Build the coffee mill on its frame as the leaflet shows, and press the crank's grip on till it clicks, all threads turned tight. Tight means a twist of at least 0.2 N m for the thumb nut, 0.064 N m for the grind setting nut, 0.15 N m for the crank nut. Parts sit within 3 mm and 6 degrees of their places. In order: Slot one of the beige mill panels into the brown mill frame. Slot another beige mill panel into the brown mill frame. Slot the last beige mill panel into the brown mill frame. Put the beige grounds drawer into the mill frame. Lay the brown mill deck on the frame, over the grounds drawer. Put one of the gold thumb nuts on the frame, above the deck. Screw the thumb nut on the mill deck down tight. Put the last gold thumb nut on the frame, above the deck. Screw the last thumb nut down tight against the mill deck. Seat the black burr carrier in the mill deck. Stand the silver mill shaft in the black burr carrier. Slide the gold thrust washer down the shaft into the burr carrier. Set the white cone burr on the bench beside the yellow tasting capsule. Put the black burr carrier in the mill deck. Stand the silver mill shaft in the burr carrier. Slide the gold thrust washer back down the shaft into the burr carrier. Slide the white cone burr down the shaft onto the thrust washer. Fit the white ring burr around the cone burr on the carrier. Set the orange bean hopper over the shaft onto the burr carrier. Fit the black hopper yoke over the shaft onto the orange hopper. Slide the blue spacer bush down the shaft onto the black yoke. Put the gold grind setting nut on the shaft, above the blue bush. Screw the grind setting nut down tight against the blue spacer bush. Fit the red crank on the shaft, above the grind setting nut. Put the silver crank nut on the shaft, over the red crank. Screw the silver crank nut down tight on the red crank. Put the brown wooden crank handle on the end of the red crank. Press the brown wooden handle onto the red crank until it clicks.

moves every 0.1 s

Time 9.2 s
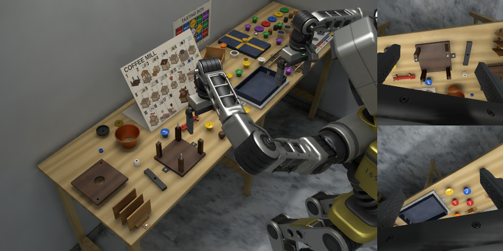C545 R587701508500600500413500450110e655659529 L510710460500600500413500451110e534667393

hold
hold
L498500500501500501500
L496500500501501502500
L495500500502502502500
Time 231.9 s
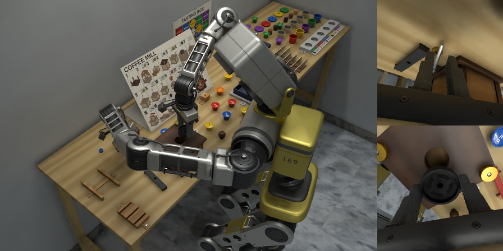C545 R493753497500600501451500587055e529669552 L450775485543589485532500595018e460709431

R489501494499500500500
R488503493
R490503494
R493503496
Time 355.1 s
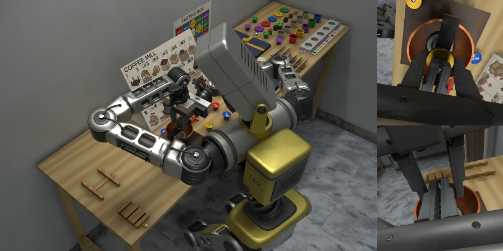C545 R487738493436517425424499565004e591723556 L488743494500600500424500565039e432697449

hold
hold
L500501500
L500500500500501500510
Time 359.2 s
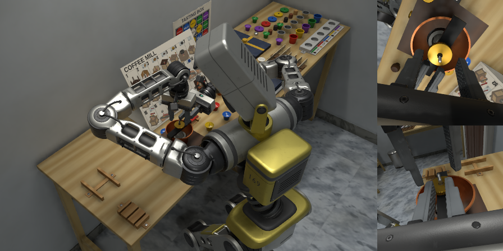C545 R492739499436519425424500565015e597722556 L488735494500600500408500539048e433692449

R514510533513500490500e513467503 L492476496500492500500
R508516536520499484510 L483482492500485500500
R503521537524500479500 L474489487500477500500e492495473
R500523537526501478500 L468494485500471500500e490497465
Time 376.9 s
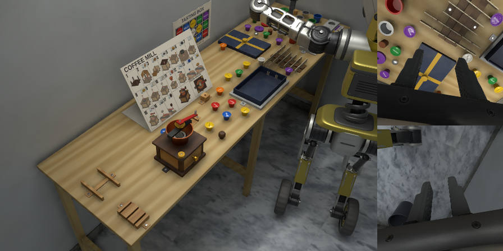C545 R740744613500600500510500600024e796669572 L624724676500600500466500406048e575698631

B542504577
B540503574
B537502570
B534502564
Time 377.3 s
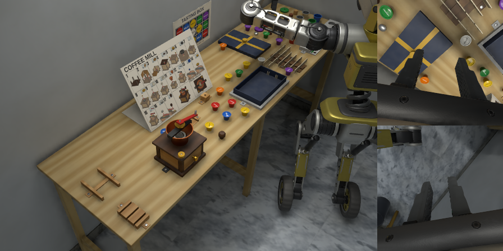C545 R729744642500600500487500599024e793669615 L602724677501600500488500401048e565698622

B531502558
L500500500 B527501551
B523501543
B518501534
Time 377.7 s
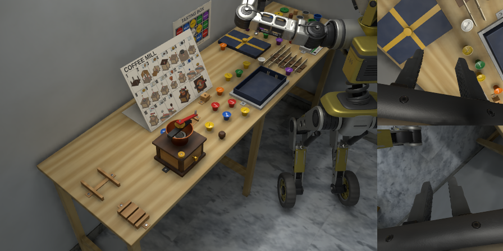C545 R717744661500600500471500596024e785669644 L587724675501600500504500400048e559698615

L500500500 B514500525
R501500499 L501500500 B508500515
L502500501 B503500506
hold
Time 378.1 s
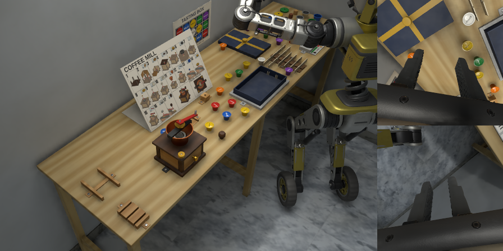C545 R713744666500600500466500594024e781669653 L582724674501600500509500400048e557698613

hold
hold
R500500500500501500500
hold
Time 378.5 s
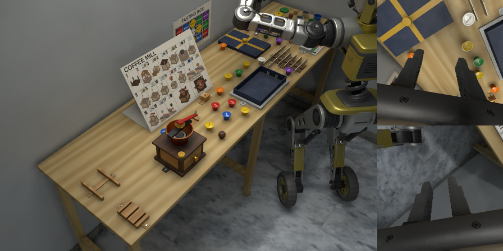C545 R713744666500600500467500594024e782669653 L582724674500600500509500400048e557698613

hold
L502507507500499500489
L505515516
L508524528500497500500
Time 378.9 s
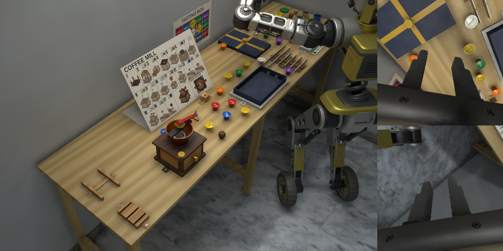C545 R713744666500600500467500595024e782669653 L583727677501600500510500400037e558698615

L511532537500496500500
L512537541500495500500
L513538543500493500500
L513539544501493501500
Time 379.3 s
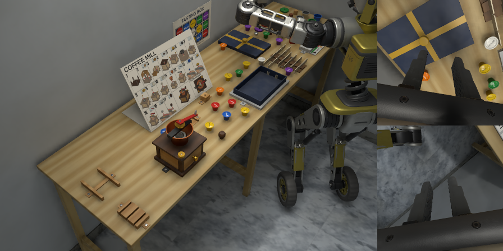C545 R713744666500600500467500595024e782669653 L589742694501600499518499402037e563700629

L513540544501493501500
L513539543501493500500
L512540542501493500500e526509536
L512540540501494500500e528513534
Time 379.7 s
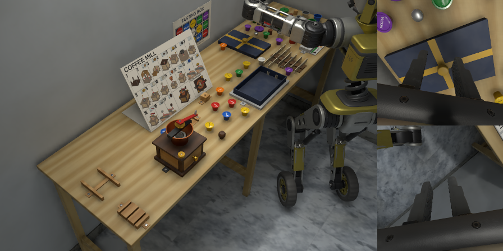C545 R713744666500600500467500594024e781669653 L595760713500600499528499404037e573704645

L511538537501495500500e530517532
L508532527501497500500
L504523516501498501500
L501512507
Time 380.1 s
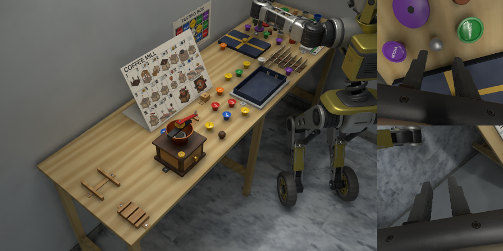C545 R713744666500600500467500595024e782669653 L598774725500600500533500406037e584710655

hold
L500500500
hold
L500501500
L500507502
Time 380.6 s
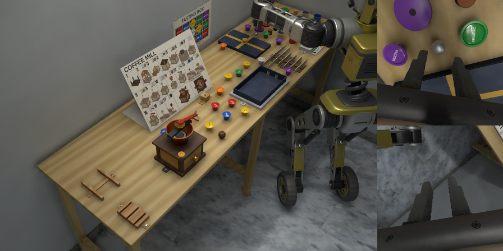C545 R713744666500600500467500595024e782669653 L599775725500600500534500406037e584711655

L500515504
L501520503500500499500
L500521502
L500517501
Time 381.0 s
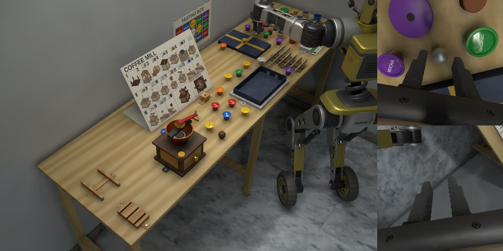C545 R713744666500600500467500595024e782669653 L599783726501600500534500406037e586715656

L500512500
L500506500
hold
L500500500
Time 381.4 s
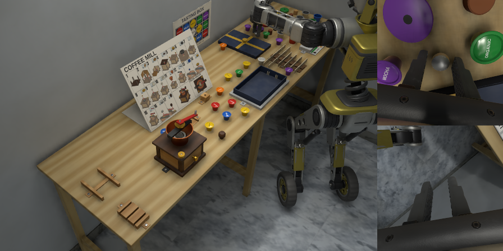C545 R713744666500600500467500595024e782669653 L599786727500600500534500406037e587716657

L500500500500500500463
hold
hold
hold
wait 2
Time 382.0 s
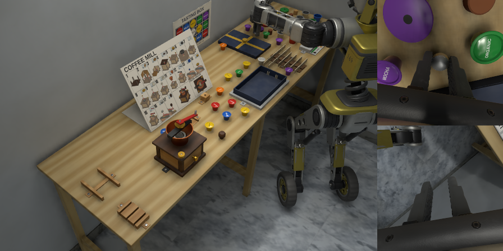C545 R713744666500600500467500595024e782669653 L599786727500600500534500406024e587717657

L500490500
L500479500
L502471499
L505471496
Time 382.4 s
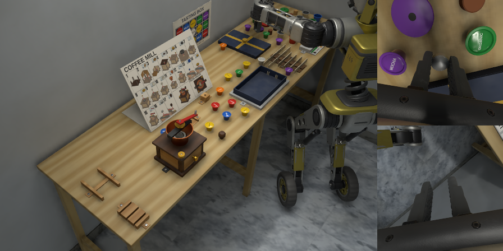C545 R713744666500600500467500595024e782669653 L599778726500600500534500406024e586713656

L513474491
L523479486
L536484478
L546488472
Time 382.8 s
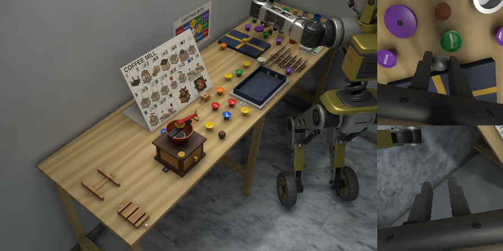C545 R713744666500600500467500595024e782669653 L609769720500600500534500406024e582708653

L550491469
L550494468
L548498469e504495503
L544502472e507497506
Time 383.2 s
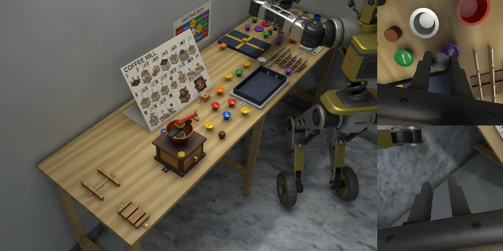C545 R713744666500600500467500595024e782670653 L630766706500600501534501406024e581706653

L533506480e507500506
L521510488
L510508494
hold
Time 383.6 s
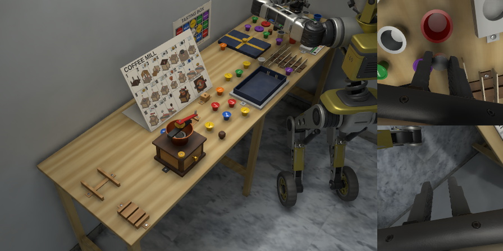C545 R713744666500600500467500595024e781669653 L640769699500600500534500406024e584706655

hold
hold
B498500497
B494500490
B488500479
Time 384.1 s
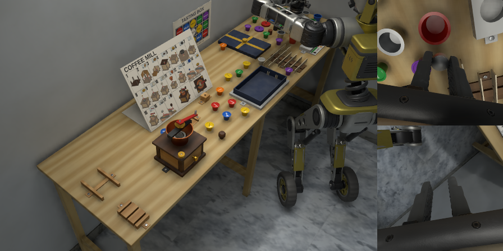C545 R714744665500600500469500595024e782669651 L642769699501600500533500405024e585706655

L501499500 B481501468
B474501458
B469501449
R501500499 B464502440
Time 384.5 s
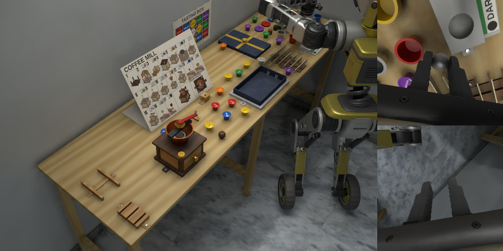C545 R724744650500600500480500598024e790669628 L656769693500600500521500402024e594706656

L501500500500501500500 B460503433
B457503429
B456503425
B455503423
